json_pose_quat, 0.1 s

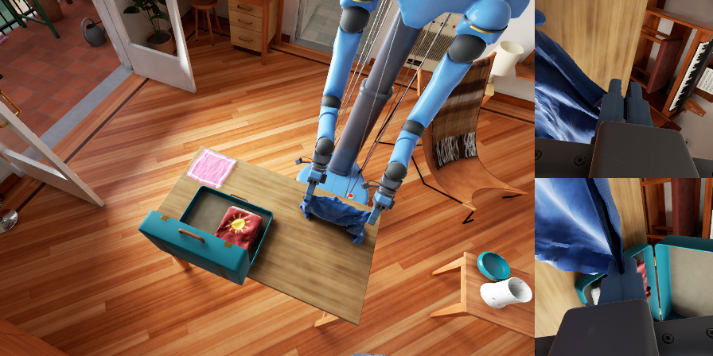R 671 -132 272, 69 4 -72, 72 0 69, 3. L 671 139 272, 69 -3 -72, 72 0 69, 8. Base. Camera 1265 -118 1310, -50 -17 -85, -39 92 4
{"right": {"position": [0.671, -0.132, 0.272], "rotation": [0.250, 0.650, 0.662, 0.276], "gripper": 0.003}, "left": {"position": [0.671, 0.139, 0.272], "rotation": [0.276, 0.659, 0.653, 0.252], "gripper": 0.008}, "base": [0.000, 0.000, 0.000]}

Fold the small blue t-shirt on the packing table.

{"right": {"position": [0.658, -0.132, 0.271], "gripper": 0.006}, "left": {"position": [0.658, 0.139, 0.272], "gripper": 0.006}, "base": [0.013, -0.001, 0.000]}
